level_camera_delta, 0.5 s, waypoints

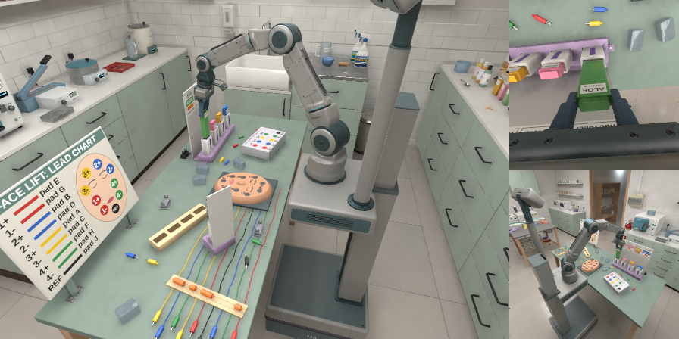R -237 582 1272, -17 99 5, -27 0 -96, 45. Base. Camera 831, -1 58 81, 100 1 0

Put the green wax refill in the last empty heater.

R499547500500500500490 B500500500
